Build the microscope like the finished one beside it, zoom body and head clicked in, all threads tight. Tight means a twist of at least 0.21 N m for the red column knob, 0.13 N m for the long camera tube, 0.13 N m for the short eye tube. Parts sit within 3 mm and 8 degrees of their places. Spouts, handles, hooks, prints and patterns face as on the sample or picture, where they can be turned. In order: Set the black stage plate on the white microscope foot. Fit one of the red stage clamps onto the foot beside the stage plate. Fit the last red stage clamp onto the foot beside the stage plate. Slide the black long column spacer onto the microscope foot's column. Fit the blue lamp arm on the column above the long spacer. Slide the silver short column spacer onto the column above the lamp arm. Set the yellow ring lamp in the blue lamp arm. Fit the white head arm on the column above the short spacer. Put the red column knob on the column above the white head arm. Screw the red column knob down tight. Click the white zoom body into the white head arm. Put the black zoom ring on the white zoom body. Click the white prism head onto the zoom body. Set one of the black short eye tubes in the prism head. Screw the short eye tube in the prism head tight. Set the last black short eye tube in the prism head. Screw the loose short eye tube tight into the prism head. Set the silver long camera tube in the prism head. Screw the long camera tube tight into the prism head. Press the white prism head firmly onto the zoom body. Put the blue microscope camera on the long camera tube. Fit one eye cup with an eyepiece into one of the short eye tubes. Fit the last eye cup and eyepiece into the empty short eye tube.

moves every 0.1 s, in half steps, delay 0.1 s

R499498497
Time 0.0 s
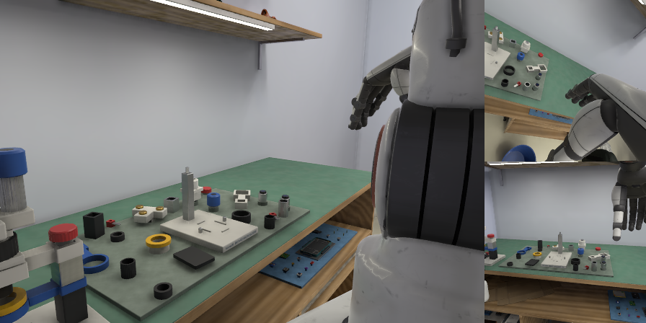C513 R586523461500600500443500582136t521485675i530648677m506649678r482650673l460647646e560437349

B501496500
B505485500
B510471500
B515459500
B518450500
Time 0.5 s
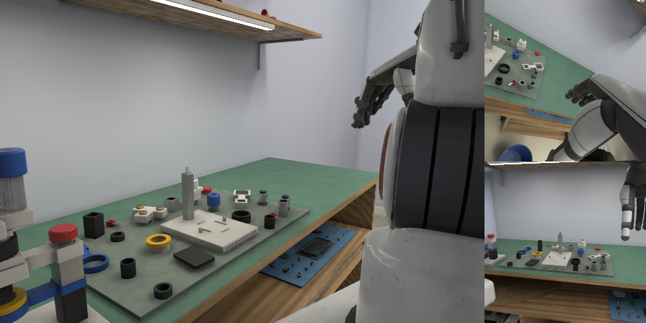C513 R591522468501600501443500582136t521484675i530648677m506649678r482650673l460647646e564437354

B519447500
B518448500
B517452500
B514460500
B509473500
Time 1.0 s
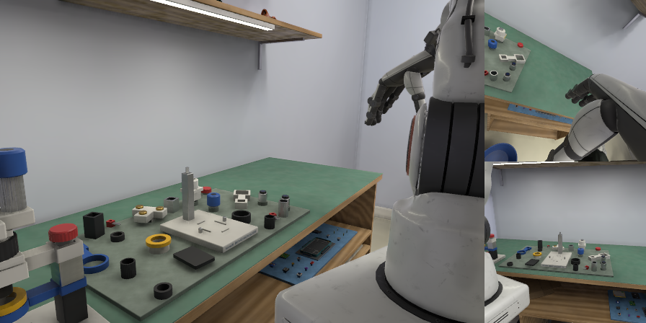C513 R609523493500600500443500582136t521484675i530648677m506649678r482650673l460647646e581437378

B504487500
hold
hold
hold
hold
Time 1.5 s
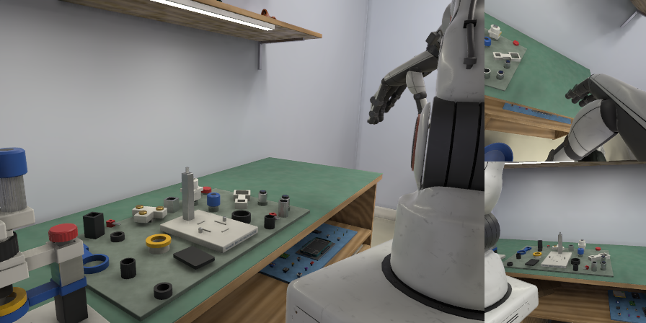C513 R611522496500600500443500582136t521484675i530648677m506649678r482650673l460647646e585437384

hold
hold
hold
R499500497
R499508497e500510500
R499520497e500524500
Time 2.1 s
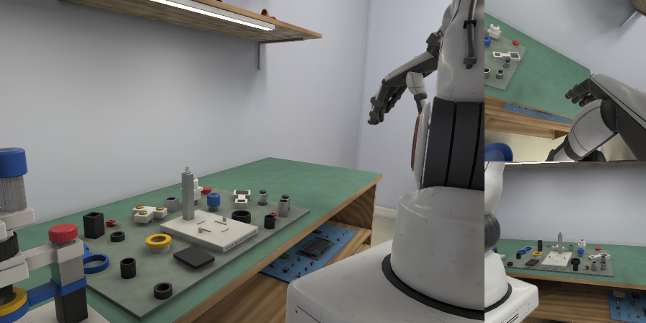C513 R612523497500600500443500582136t521484675i530648677m506649678r482650673l460647646e586437384

R498534499e500536500
R498544499e501542503
R499554497e501544503
R499546497e502542501
R499536497e500540500
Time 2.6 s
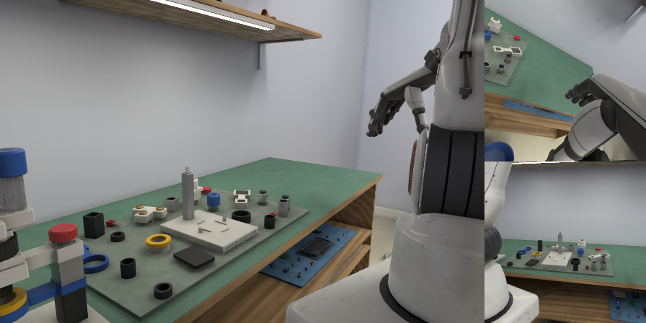C513 R612534497500600500443500582136t521484675i530648677m506649678r482650673l460647646e586446384

R498534499e500540500
R500536500e500540500
R499542497e500542500
R499542497e500542500
R499540497e500542500
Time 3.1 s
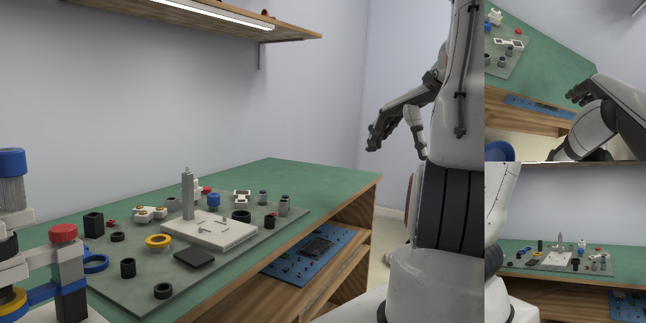C513 R612545497500600500443500582136t521484675i530648677m506649678r482650673l460647646e586458384

R498536499e500540500
R498536499e500540500
R498532499e500540500
R501522498e499536497
hold
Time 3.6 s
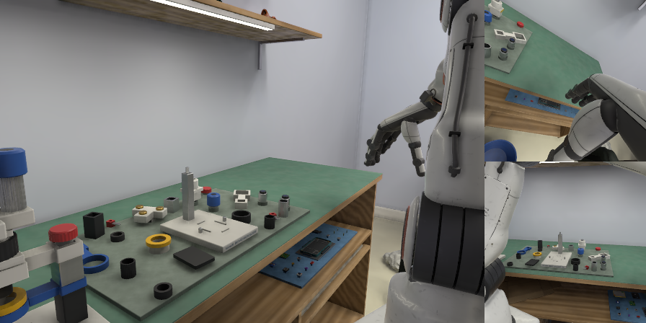C513 R612556497500600500443500582136t521484675i530648677m506649678r482650673l460647646e586469384

hold
hold
hold
hold
hold
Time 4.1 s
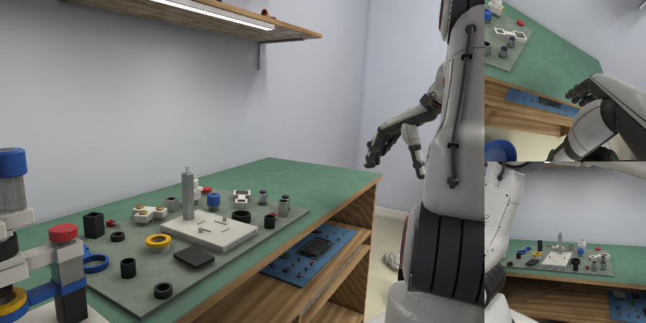C513 R612557497500600500443500582136t521484675i530648677m506649678r482650673l460647646e586471384

Ri499500500m500491500r500498500
Ri496500500m500463493r500472500l501489505
Ri493500499m501429466r501427480l505450508
Ri493500499m503428436r503414438l510415480
Rm503457444r503444427l509425439
Rr503482451l507464438
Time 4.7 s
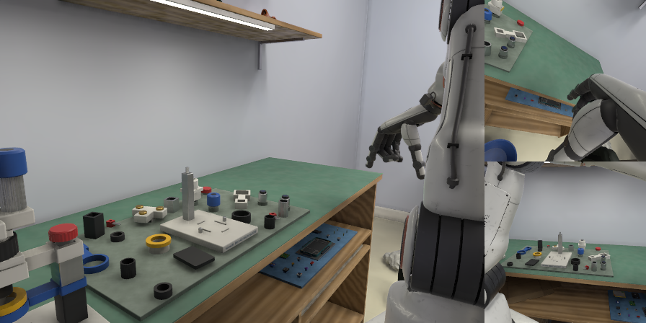C513 R612557497500600500443500582102t521484675i522648676m508568628r484562630l466571641e586471384

Rm500497490r501499485l501496461
Rm500499493r500500497l500501491
Rr500500497l501500497
Rr500500497l500500498
R495498496t500504501i500489502r500501495l500501497
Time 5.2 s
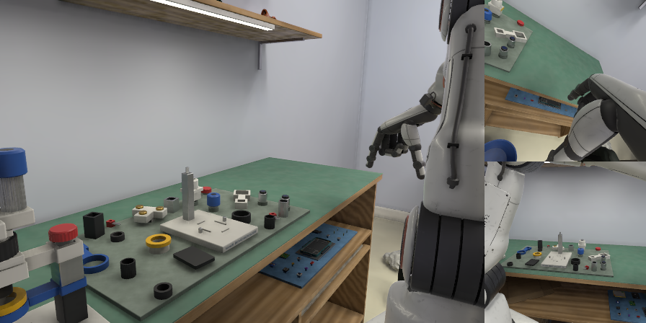C513 R612557497500600500443500582100t521484675i521648676m508562606r486556598l470554588e586471384

R488498492500504500500t500509501i500484502
R474498482500508500500t500512501i500483501r500501498
R456496469500512500500t500513500i500487500
R436496458500516500500t500512500i500488500
R423498449500522500500t500513500i500487500
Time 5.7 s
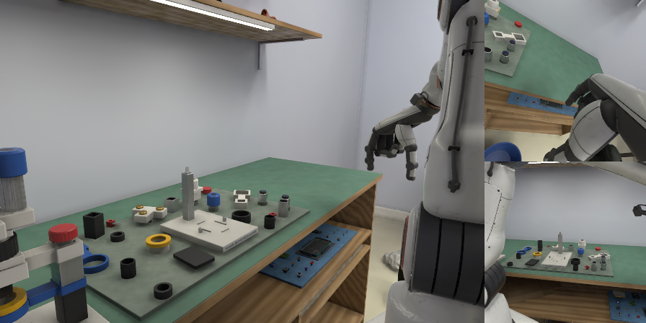C513 R605557492500600500449500586073t522500677i522627678m508562606r486557594l470555585e582469378

R414498444500524500500t500513500i500487500
R411496440501526498500t500512500i500495500
R411498440500526500500t500511500i500495500
R413498441500524500500t499500500
R416498444498524499500t500510500i501485499m500500497r500500497l500500498
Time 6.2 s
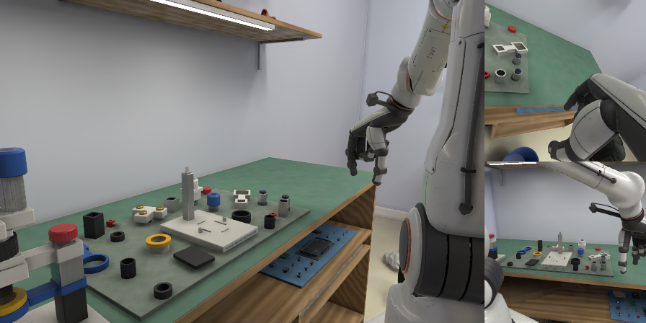C513 R581557476500600501472500596048t522518677i522613678m508562606r486557594l470555585e568464353

R419498448497522501500t500502500i500498500m500500499r499500500l500500499
R426500452499520502500t500504500r500500501
R431500454499520502500t500501500m500500502r500500501l500500501
R435498457497518501500t500501500
R436498458497518501500
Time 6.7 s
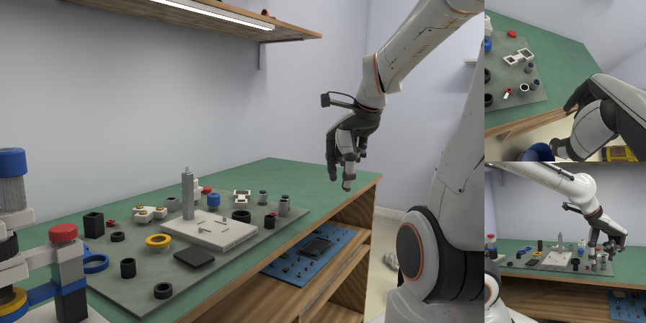C513 R561557462501600501492499600042t521522677i522609678m509562605r486557594l469555584e568466331

R436500458497518501500
R435500457497520501500
R431500456497520501500
R426500452497522501500
R421500448499524502500
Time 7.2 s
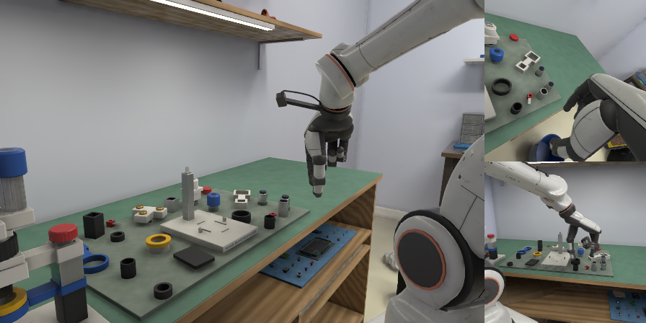C513 R542557450501600500511500599042t522522677i522610678m509562606r486557594l469555585e579470323

R417500447499524502500
R417502447497524501500
R415502446496524501500
R412502443496524501500
R412506443496526501500
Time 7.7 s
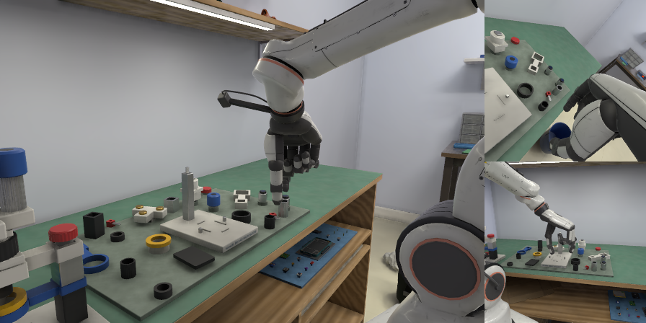C513 R519556435500600502534498594042t521522677i522610678m509562606r486557594l469555585e589468333

R414512444494526500500
R416526444494524500500
R418540445495524502500
R421554448495522502500
R428562451495520502500
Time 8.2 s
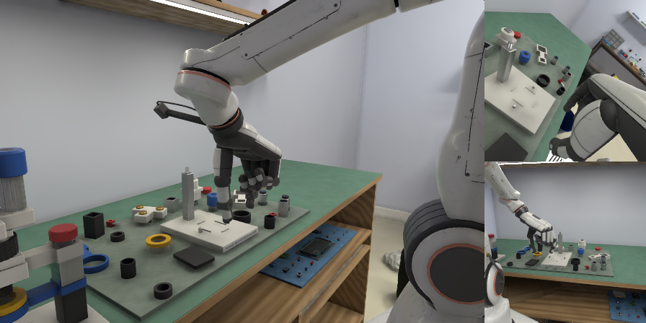C513 R496562420500600502555498583042t522522677i522610678m509562606r486557594l469555585e574464350

R433562455496520501500
R440556459496518501500
R457540472495514502500
R474522482495508502500
R492508493
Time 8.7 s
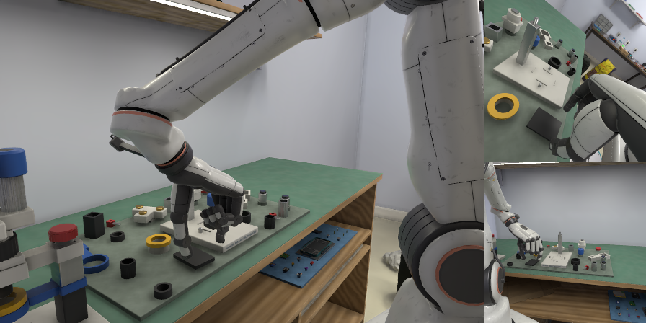C513 R480576409501600501567498574042t522522677i522610678m509562606r486557594l469555585e551466357

R499502497497502501500
hold
hold
hold
hold
hold
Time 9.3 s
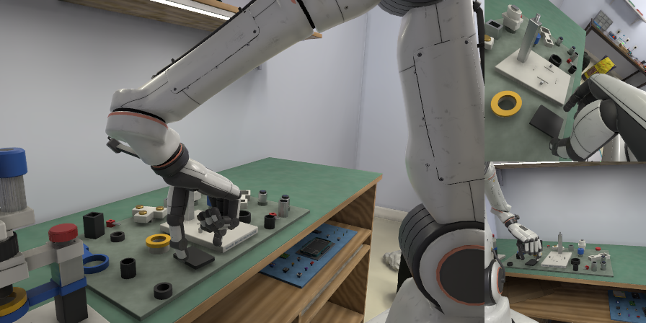C513 R479577409500600500568500573042t521522677i522610678m509562606r486557594l469555585e549466358

R504498499
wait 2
R502500501
hold
R499502502
R496508505499500502500
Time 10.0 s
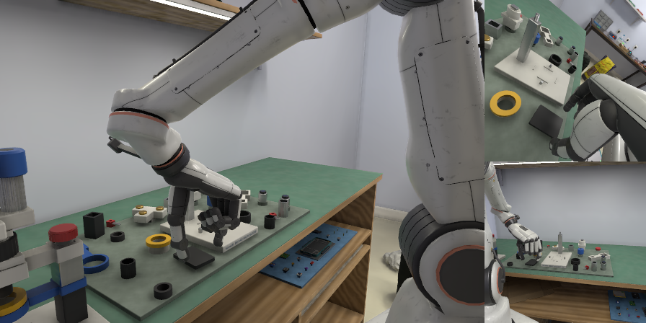C513 R479577409500600500568500573042t521522677i522610678m509562606r486557594l469555585e549466358

R496518505
R499528502
R502528501502500501500t500503500i500499500
R502520501t500509499i500493499m500500498r500500498l501500498
R502510501t500503500i500498500m500500499r499500500l501500500
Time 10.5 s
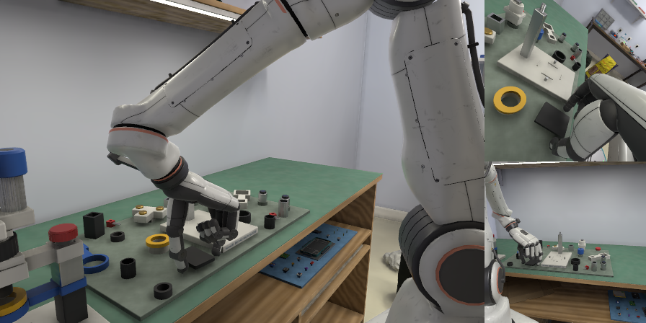C513 R478583409500600500568500573040t522524677i522609678m509562606r486557594l469555584e546467358

Rt501509499i501492499m500500497r500500498l501500498
Rt501515498i501486498m500500495r500500496l501500496
hold
Rt501509499i501493500m500500495r500500496l501501496
Rt501514498i501490499m500500496r500501496l501501497
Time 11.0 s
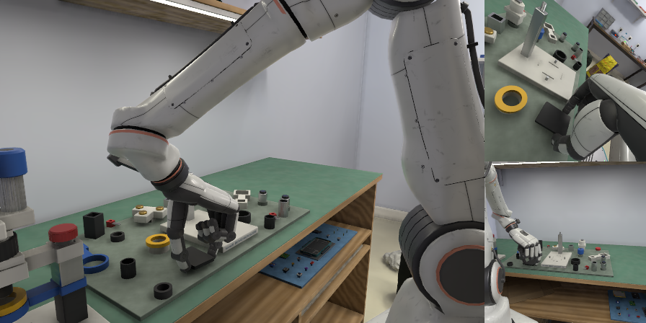C513 R478583409499600500568500573029t521530676i522600677m509562600r486557589l470556580e546467359

R504500499t501517497i501488498m500500496r500501496l501501497
R504498499t501519496i501486497m500500496r500501496l500501497
R504498501t501519497i501485497m501500496r500501496l500501497
Rm501500496r500501496l500501497
Ri502484497m500501496
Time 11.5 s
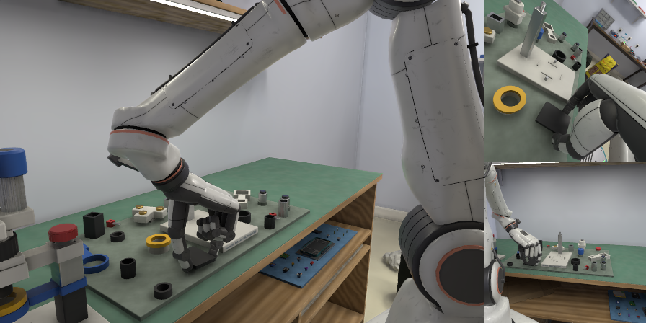C513 R478583409499600501568500573027t521532676i521600677m509562593r486558583l470558575e546467358

Rr499502498l500501498
R502494501
R502488501t501517496m500501499r499502498l500501499
R502474505
R505460517498498499500
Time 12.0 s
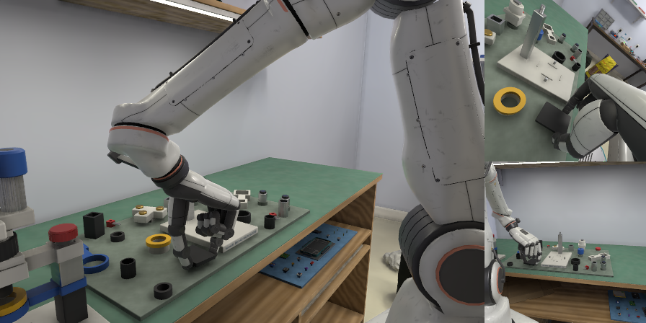C513 R478581410499600501568500573027t521533676i521600678m509563589r486560580l469559572e547467358

R509456535497496497500
R510462555496494494500
R513474571494494494500
R515488584494492492500
R516496591496490492500
